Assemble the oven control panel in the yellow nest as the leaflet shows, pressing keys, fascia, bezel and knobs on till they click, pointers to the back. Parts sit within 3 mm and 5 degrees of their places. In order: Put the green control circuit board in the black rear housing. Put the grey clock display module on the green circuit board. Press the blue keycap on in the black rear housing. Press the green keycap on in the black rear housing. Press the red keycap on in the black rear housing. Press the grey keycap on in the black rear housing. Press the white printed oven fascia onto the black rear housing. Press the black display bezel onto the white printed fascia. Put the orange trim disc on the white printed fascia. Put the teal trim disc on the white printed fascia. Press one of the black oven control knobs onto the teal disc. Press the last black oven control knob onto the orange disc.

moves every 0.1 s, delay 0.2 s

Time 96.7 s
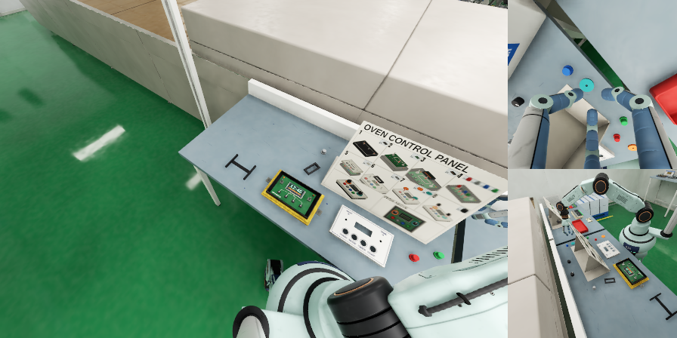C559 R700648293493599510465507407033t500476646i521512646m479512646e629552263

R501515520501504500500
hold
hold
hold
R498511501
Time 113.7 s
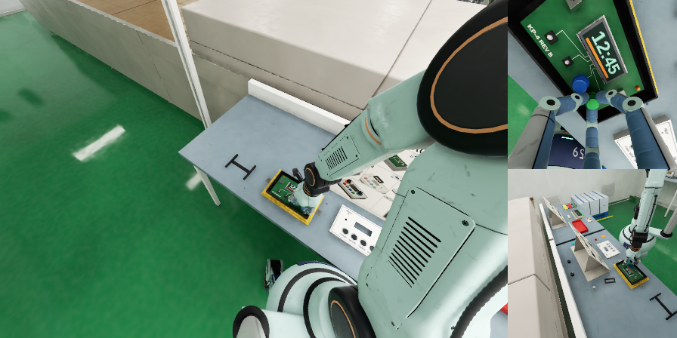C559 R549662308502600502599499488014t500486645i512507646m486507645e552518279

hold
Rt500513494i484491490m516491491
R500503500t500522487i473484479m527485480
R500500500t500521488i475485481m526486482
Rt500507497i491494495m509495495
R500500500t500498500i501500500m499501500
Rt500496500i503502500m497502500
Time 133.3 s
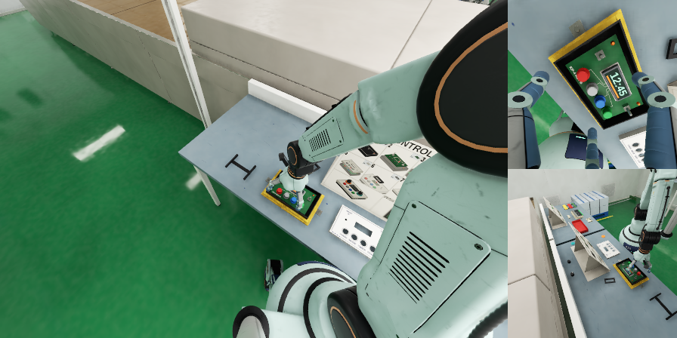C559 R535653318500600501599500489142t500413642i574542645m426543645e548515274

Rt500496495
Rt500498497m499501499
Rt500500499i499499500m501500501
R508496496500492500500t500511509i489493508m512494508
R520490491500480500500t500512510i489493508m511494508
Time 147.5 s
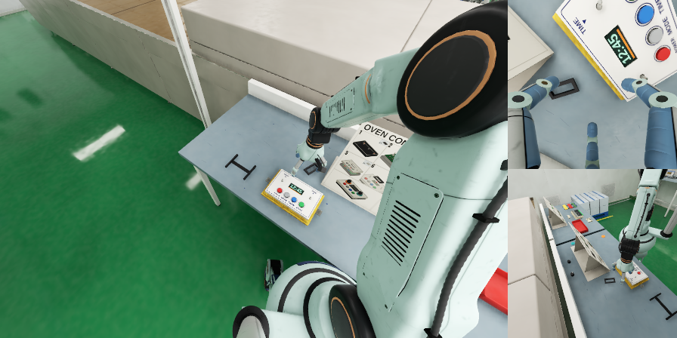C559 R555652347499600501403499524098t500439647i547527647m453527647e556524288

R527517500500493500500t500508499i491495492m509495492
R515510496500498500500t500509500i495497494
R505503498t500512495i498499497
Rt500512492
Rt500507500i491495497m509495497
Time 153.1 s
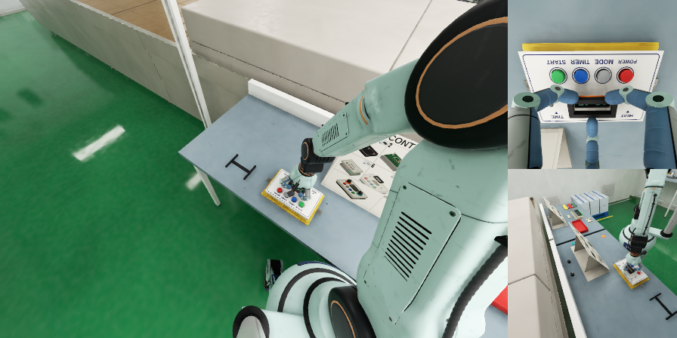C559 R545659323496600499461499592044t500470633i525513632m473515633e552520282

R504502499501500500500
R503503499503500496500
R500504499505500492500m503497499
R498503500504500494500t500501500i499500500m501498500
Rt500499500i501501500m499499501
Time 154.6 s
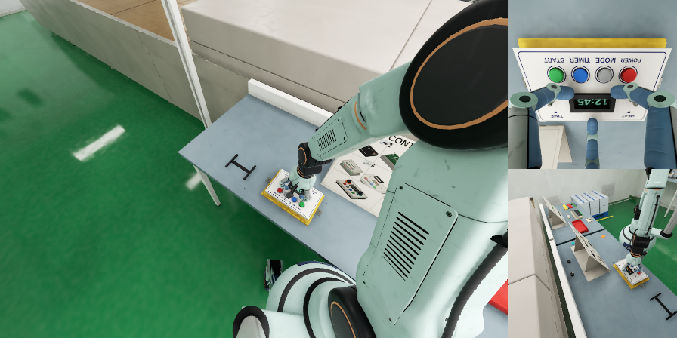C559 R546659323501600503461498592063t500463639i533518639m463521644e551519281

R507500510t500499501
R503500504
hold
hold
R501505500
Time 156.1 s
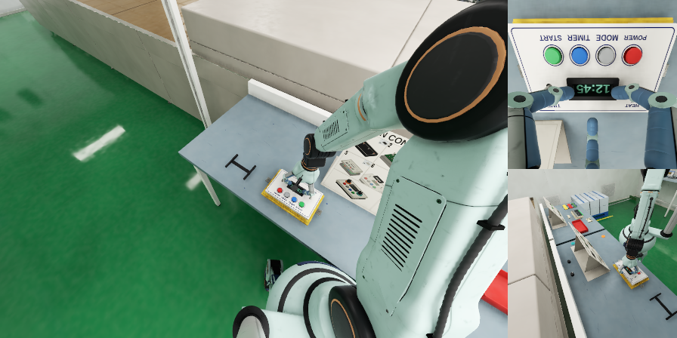C559 R549660328500600500461500592060t500462639i533520639m467519640e553522285

R536488472501504500500i499499497
R545499466500506500500
R549505462499507499500i499499500m501499500
R549506462500506499500t500506500i490494495m510494495
R550506462500506499500t500499502i501500500m499500500
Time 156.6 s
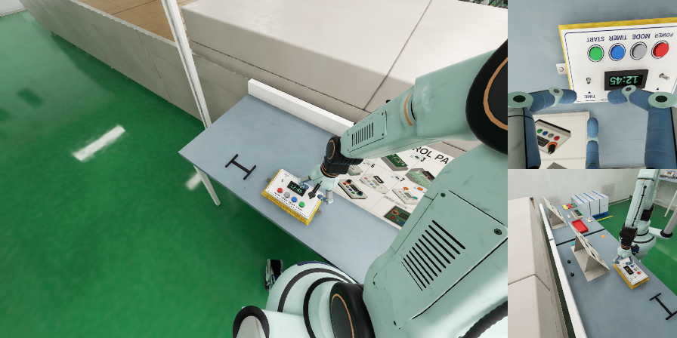C559 R564653317499600502467498594048t500467634i527516633m472516633e559515273

R550506462499507499500t500501500i500500499m500499500
R550506461499507499500t500498498i505503502m495503502
R548506459499507499500
R547506457499509499500t500499499
R544505455499510499500
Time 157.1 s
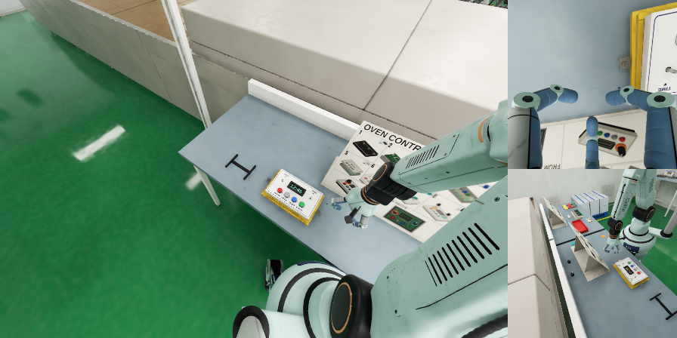C559 R591656296500600502479498598044t500469634i526515631m474515632e571514267

R542505452499511499500
R540505450499513499500
R537505449499514499500
R534504447499515499500
R532504445499516499500
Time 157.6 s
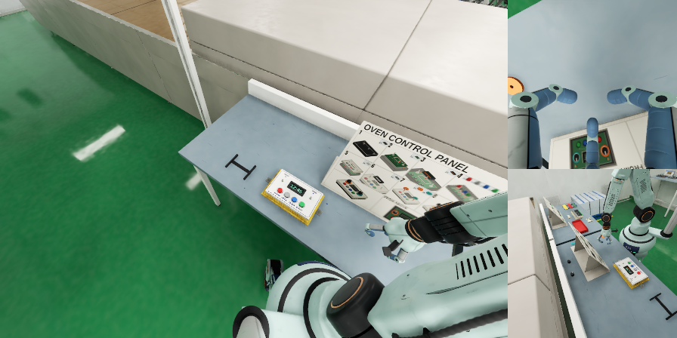C559 R614658271500600501498499600048t500468633i527516632m473516632e585515259

R529504446499516499500
R522503456499513499500
R516502469499509499500
R508502484498505500500
R503501495
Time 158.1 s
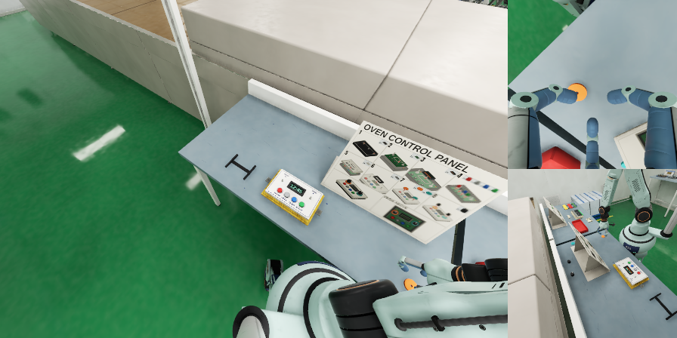C559 R630660244501600502525498597048t500468633i527516632m473516632e597517246

hold
hold
R502511499
R503522498
R503524499
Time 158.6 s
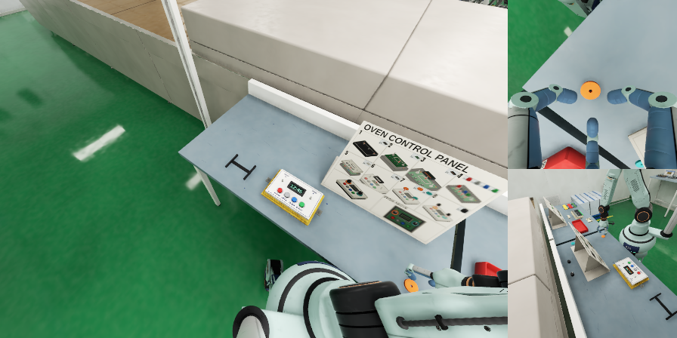C559 R632660240501600500529500596048t500468633i527516632m473516632e599517244

R502519500
R500513500
R500509499
hold
R500501500
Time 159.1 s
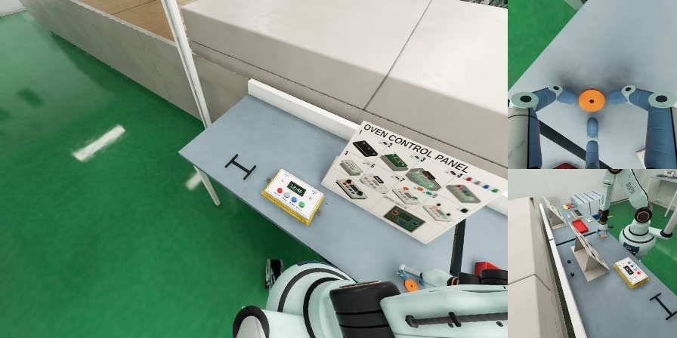C559 R633671239501600500529500596048t500468633i527516632m473516632e610524245

hold
Rt500506500i495497500m505497500
Rt500512500i490494500m510494500
Ri490494500m510494500
Rt500505500i496498500m504497500
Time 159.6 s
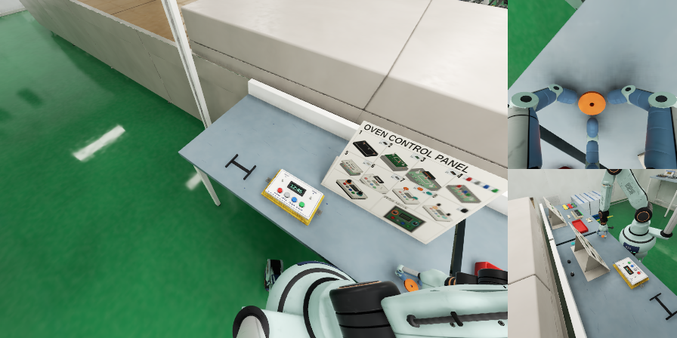C559 R633672239501600500529500596046t500469633i527515632m473516632e611525245

Rt500499499m501499499
Rt500502498i496498497m504497497
Rt500503497i494497496m507496496
Rm507497496
hold
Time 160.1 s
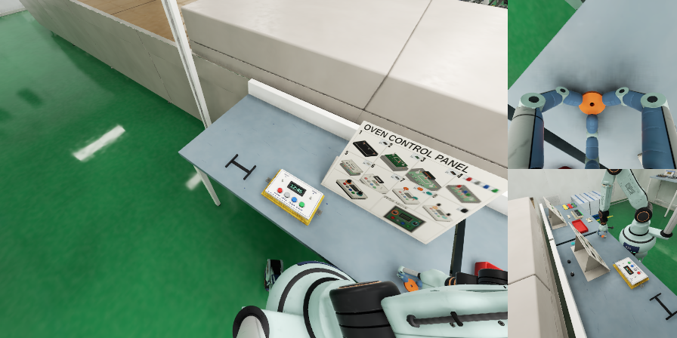C559 R633672239501600500529500596032t500476633i521512633m479512633e611525245

R500497500
R500494500i494497497
R500490500
R500487500
R500483500
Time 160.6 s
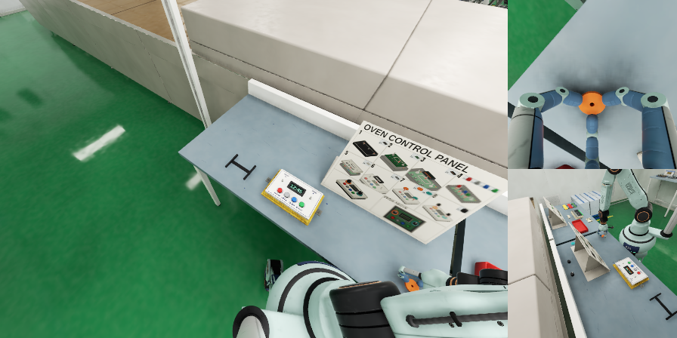C559 R633671239501600500529500596032t500476632i521512633m479512633e610524245

R500481500
R500487500
hold
hold
hold
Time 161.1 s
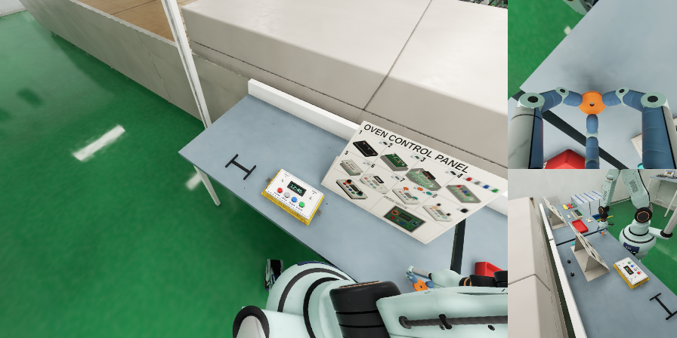C559 R633662239501600500529500596032t500476632i521512633m479512633e602519244

R495492516
R489485533
R484487548
R481493555501500500500
R475496556
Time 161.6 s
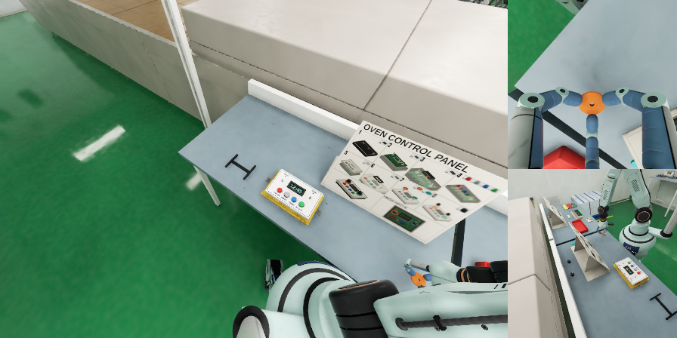C559 R631659246501600500529500596032t500476632i521512633m479512633e596516248

R467496553
R459496550
R454497546
R452498542
R449498539
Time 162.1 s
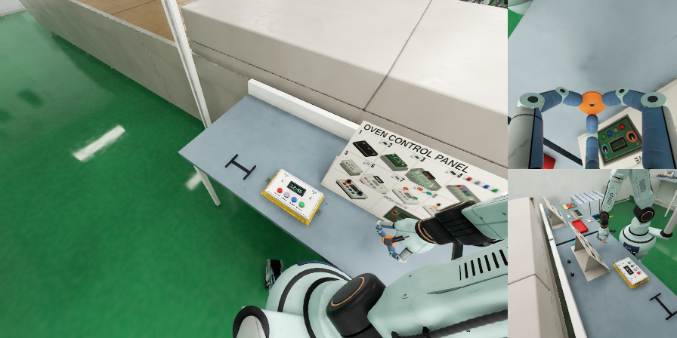C559 R615657275502600500530500596032t500476632i521512633m479512633e583514260

R447498537
R446498536501500500500
R446498536
R446498536
R445499537
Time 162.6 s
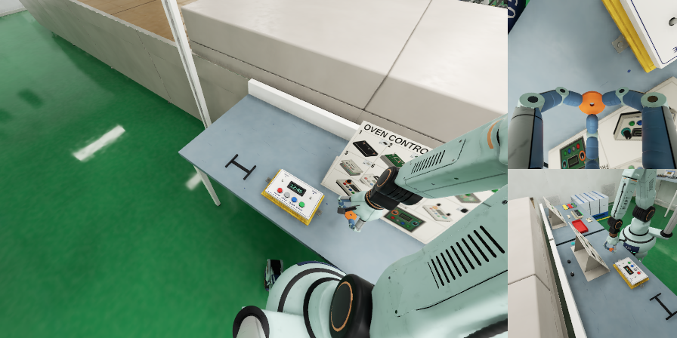C559 R588655297503600500530499596032t500476632i521512633m479512633e569513267

R445499536
R446499536502500501500
R447499536
R446499536
R447500535
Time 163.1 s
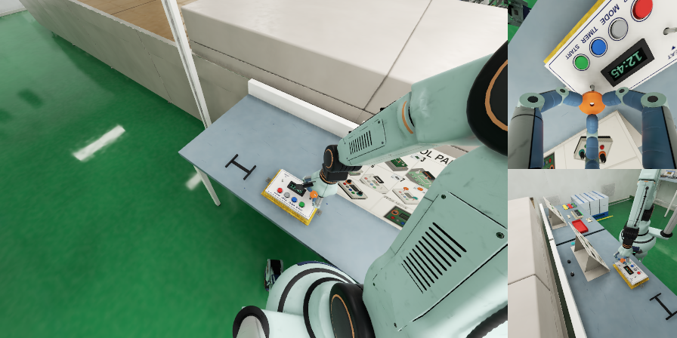C559 R559654316503600502530497595032t500476632i521512633m479512633e556515274

R455504530
R467509522
R483507512
R495503504
R500500501
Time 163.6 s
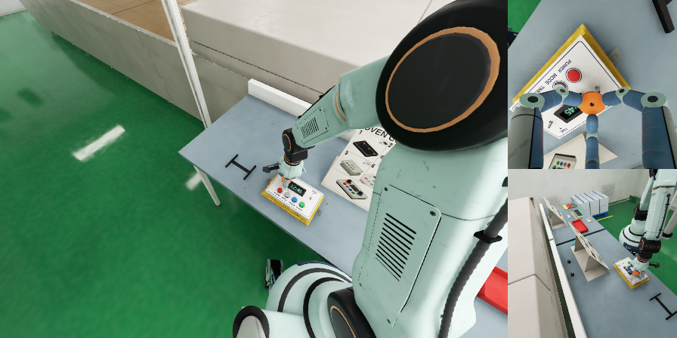C559 R534656333503600502530497595032t500476632i521512633m479512633e546522284

hold
hold
hold
R500505500
R499510500501500501500
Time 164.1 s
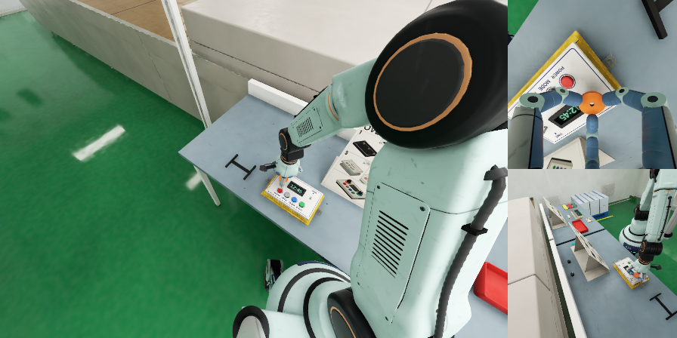C559 R533656334502600503530497595032t500476632i521512633m479512633e545522285

R499510500t500503499i494497496
R500508500
R500507499
R500507499
R500504500
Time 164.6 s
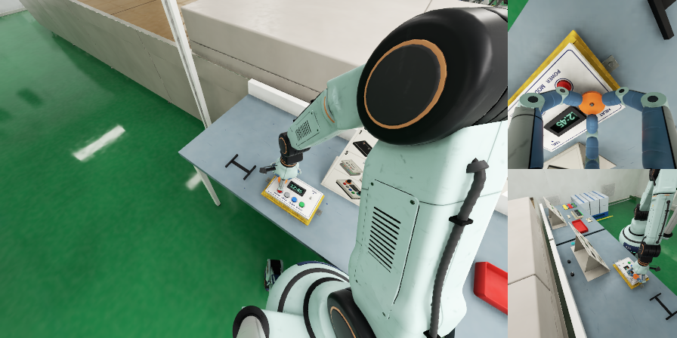C559 R532661334501600503530497595032t500476633i521511632m479512633e544524287

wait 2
Rt500502499i495498498m505497497
Rt500501500i498499499m502499499
Rt500499500i501501500m499501500
Rt500497500i503502500m497502500
Rt500495500i505503500m495503500
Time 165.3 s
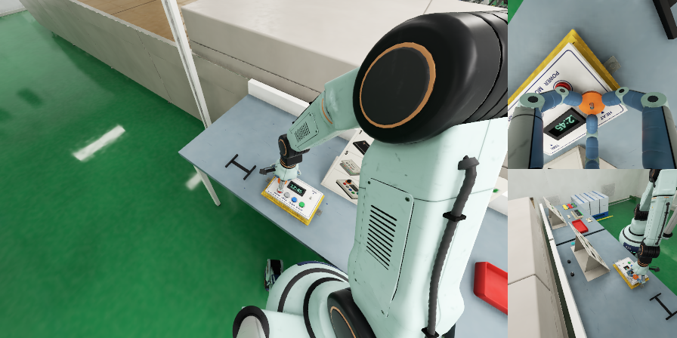C559 R532662334501600503530497595032t500475633i521511632m479512633e544525288

Ri504502500
Ri502502500
Rm499501500
R500497500t500499500
R501481499
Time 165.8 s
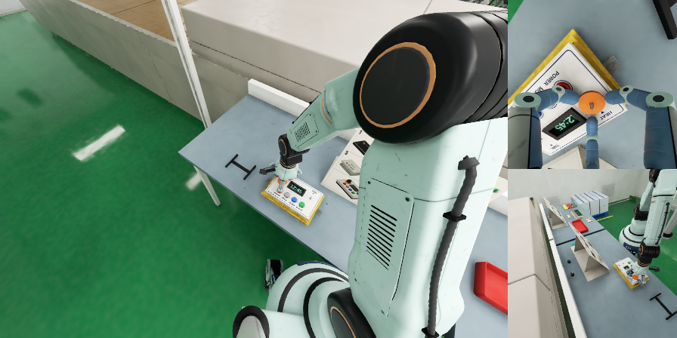C559 R532662334501600503530497595043t500471633i526514632m474515633e544525288

R505464496500499500500t500497500i502501500m498501500
R519457488499496500500t500498500
R533460480499493500500i502501500
R544470474500490500500
R551483469500489500500
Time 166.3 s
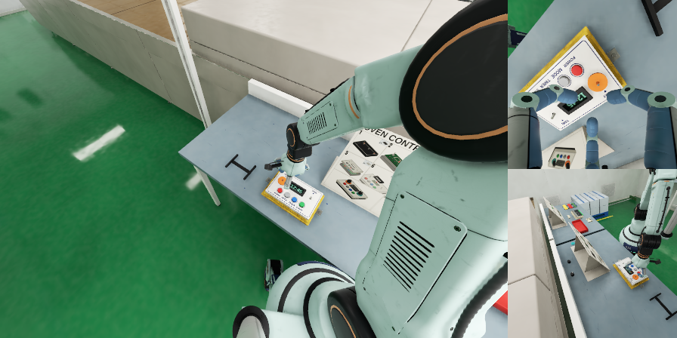C559 R538647331501600503526497597047t500468633i527515633m473516633e548518278

R554493467499489500500
R554499467499488499500
R554502467499488499500
R555502467500488499500
R555502467500489499500
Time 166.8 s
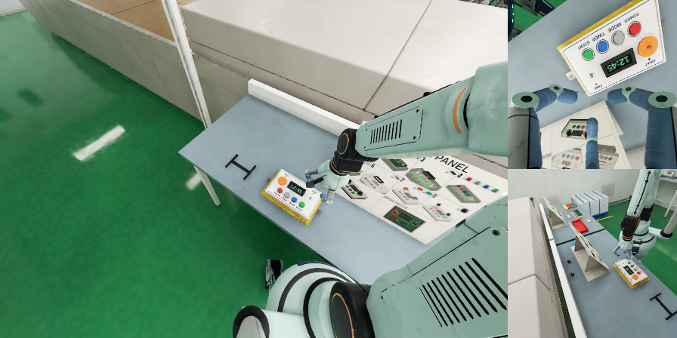C559 R566641313499600504505496600048t500468633i528516633m472516633e558509260

R556502466499489499500
R555502467499488499500
R555502467499488498500
R555502467500488498500
R556502467500488499500
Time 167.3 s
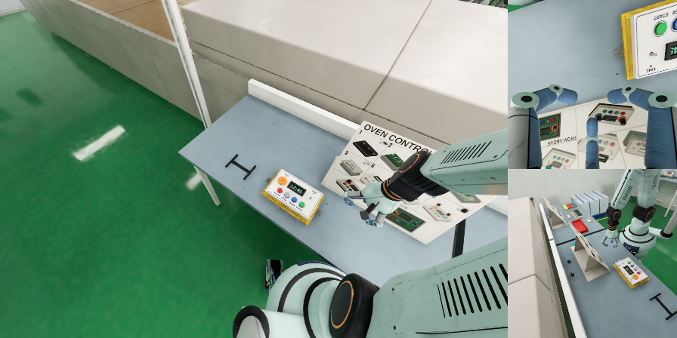C559 R595641295498600504483496598048t500468633i528516633m472516633e564508253

R555502467499489499500
R556502466499489499500
R556502466499488499500
R557503466499488498500
R556503466499488498500
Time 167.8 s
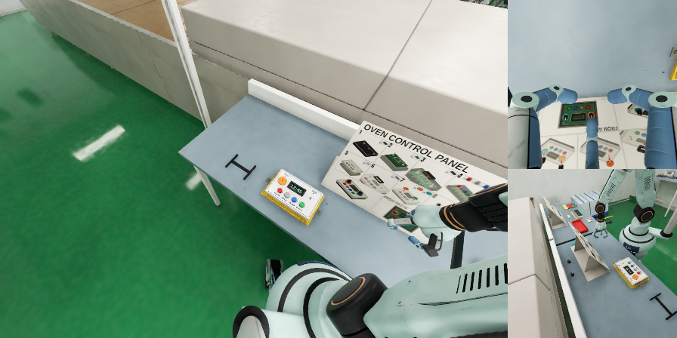C559 R625642277498600504462495592048t500468633i528516633m472516633e576510253

R556502467499488499500
R556502467500489499500
R556503468500489499500
R558505472499488499500
R560507479499487499500
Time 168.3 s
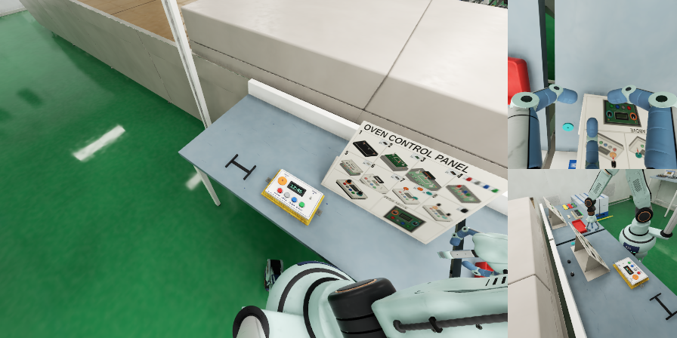C559 R654643259498600504443495582048t500468633i528516633m472516633e595516249

R561510492500487500500
R559513507500488500500
R548517528500491499500
R535519545501493499500
R525519555501495499500
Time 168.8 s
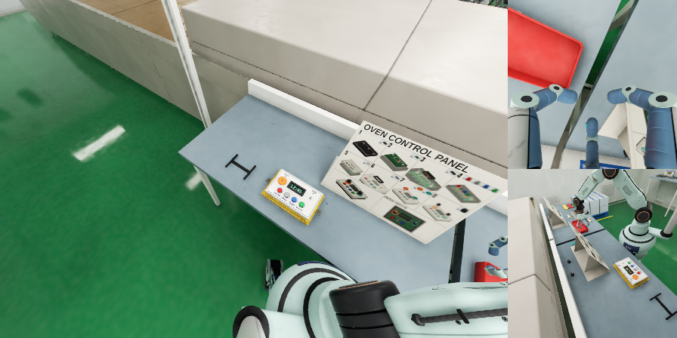C559 R685647255496600503426495567048t500468633i528516633m472516633e617530247

R519519558501497499500
R513519557501497499500
R507517552
R499514542
R493512531
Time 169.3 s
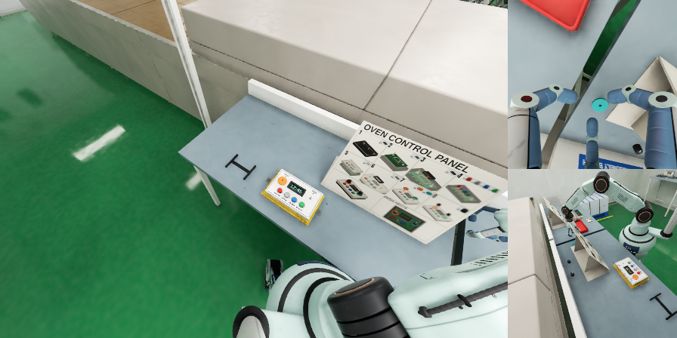C559 R696656284496600504421494560048t500468633i528516633m472516633e627547260

R494507517
R497503506
R499500501500499500500
R500500500
hold
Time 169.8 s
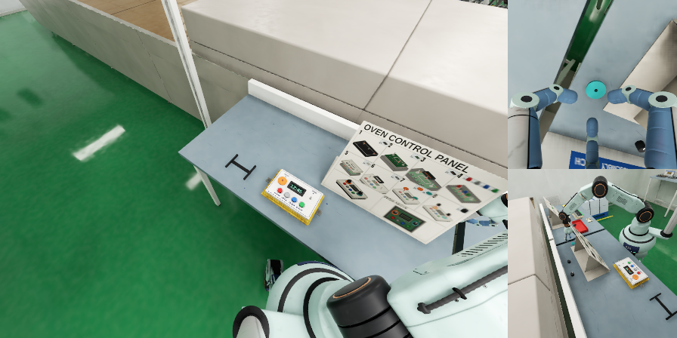C559 R695660295496600504420495560048t500468633i528516633m472516633e628552267

R500502500
R499511500
R498520500
R498522501
R498519501
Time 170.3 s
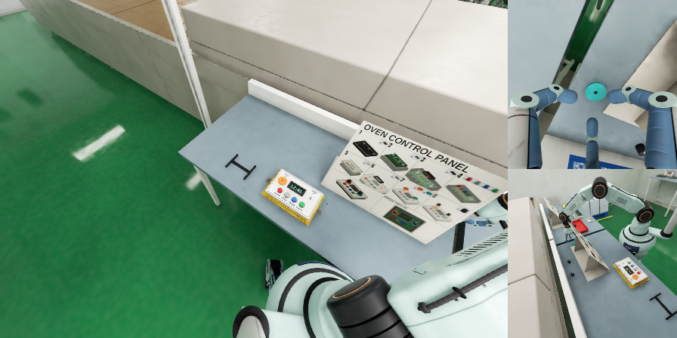C559 R694664295496600504420495560048t500468633i528516633m472516633e628553267

R499514500
R499509500
R499505500
hold
hold
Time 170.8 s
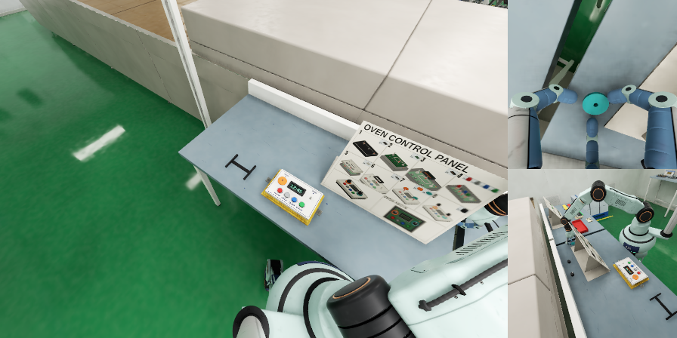C559 R694672295496600504420495560048t500468633i528516633m472516633e630558268

Rt500511500i490494500m510494500
hold
Rt500506500i490495500m510495500
Rt500504499
Rt500501498i497499497m504498497
Rt500503497i494497495m507497495
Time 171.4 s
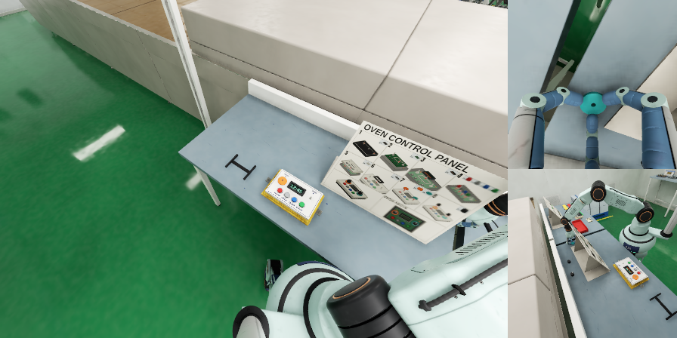C559 R694671295496600504420495560032t500477633i521512634m479512634e630558268

Ri493497495m507496495
hold
R501499500
R501496500
R500492500
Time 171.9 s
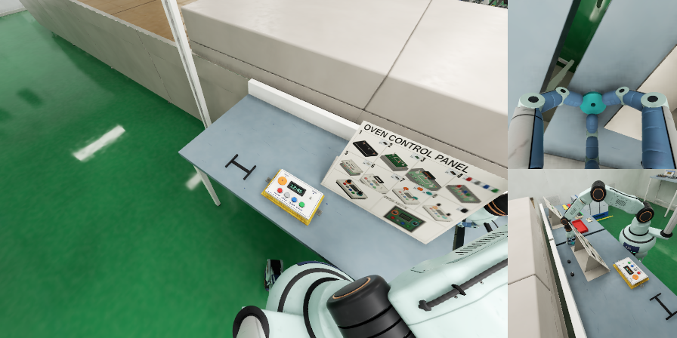C559 R694672295496600504420495560032t500476632i521511633m479512634e630558268

R500488499
R501485499
R501480499
R501483500
R500492500
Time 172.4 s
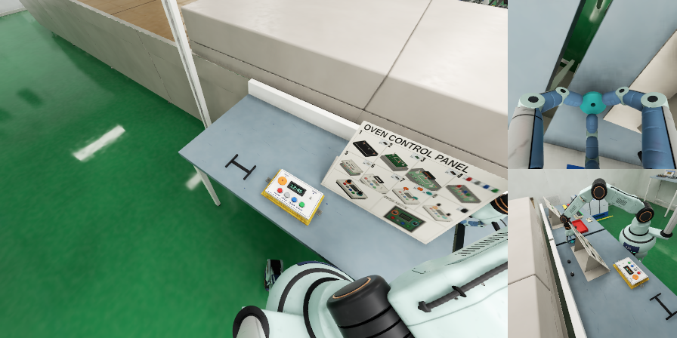C559 R694666295496600504420495560032t500476632i521511633m479512634e629555268

hold
hold
hold
R506491484
R511482467
R504479452
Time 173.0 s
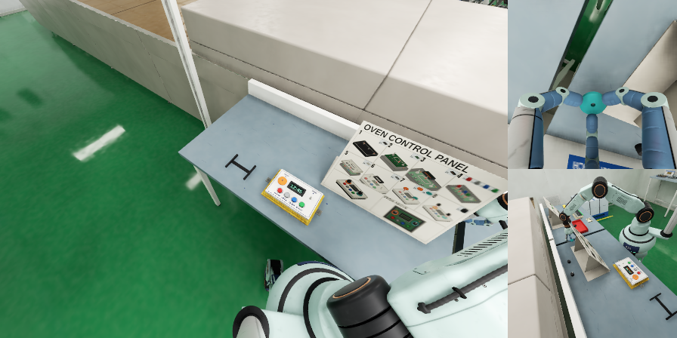C559 R694662295496600504420495560032t500476632i521511633m479512634e628553267

R494481444500499500500
R486483441
R481484441500499500500
R472485446500498500500
R462486456
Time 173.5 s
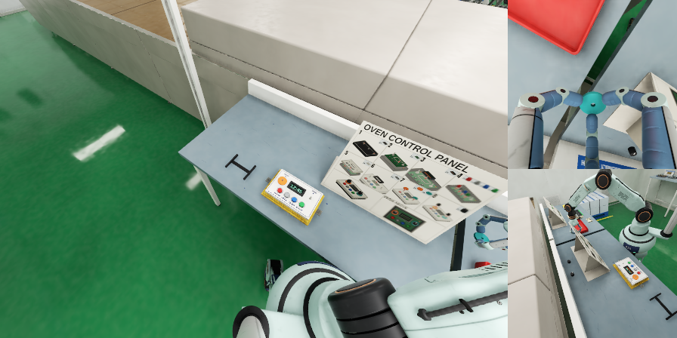C559 R694652270497600504420495559032t500476632i521511633m479511634e625541254

R449488476499498501500
R440492497499498501500
R439495514500498500500
R441497523500498501500
R443499529500498501500t500503499m507496495
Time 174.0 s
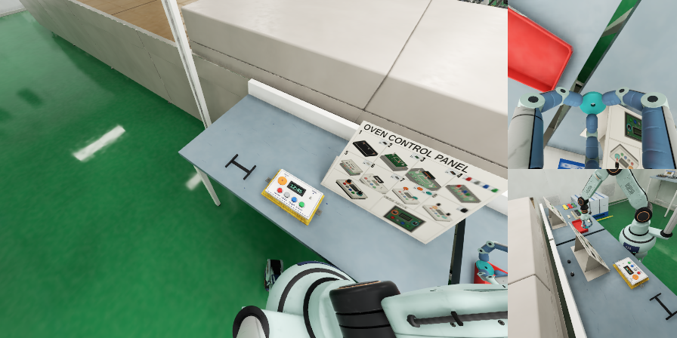C559 R671646252497600505418495557032t500476632i521511633m479511634e609524246

R444501533500498501500
R444501534500498501500
R446500534500498501500
R445500534501498501500
R445501534
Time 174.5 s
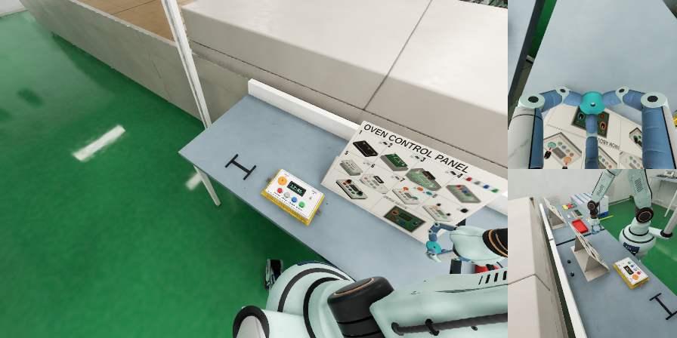C559 R640645267497600504416495554032t500476633i521511633m479511633e590514252

R445501534501498501500
R445500534
R446500534501498501500
R446500534
R446500534501499501500
